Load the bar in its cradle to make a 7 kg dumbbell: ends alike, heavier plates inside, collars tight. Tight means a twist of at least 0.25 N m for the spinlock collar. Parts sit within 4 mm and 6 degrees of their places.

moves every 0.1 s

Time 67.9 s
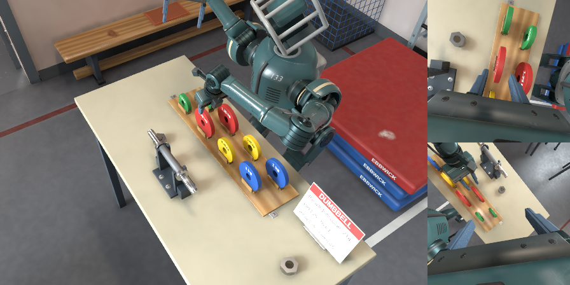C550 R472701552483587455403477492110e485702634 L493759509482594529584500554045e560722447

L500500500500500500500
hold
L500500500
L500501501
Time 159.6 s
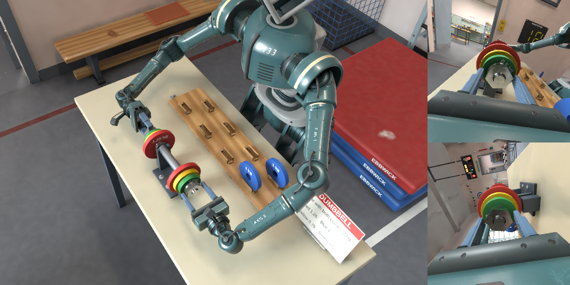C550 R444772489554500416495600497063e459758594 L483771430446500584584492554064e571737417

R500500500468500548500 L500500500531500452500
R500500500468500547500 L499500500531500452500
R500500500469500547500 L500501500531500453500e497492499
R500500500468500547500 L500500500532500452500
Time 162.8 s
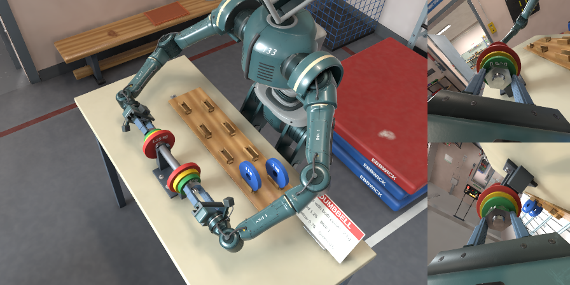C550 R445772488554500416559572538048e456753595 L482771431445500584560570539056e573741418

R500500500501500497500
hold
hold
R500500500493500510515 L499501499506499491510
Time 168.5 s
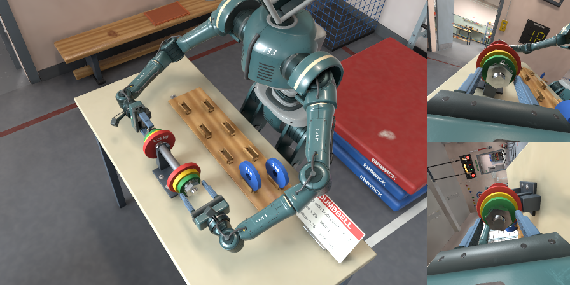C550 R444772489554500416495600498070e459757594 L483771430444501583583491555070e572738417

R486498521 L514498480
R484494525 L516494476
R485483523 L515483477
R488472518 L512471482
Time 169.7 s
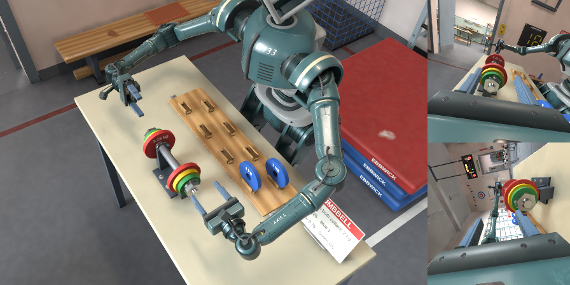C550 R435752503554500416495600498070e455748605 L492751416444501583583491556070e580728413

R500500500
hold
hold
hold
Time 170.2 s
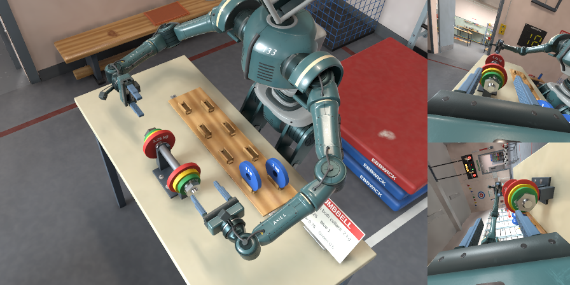C550 R435752503554500416495600497070e455748605 L492751416444501583583491555070e580728413

done
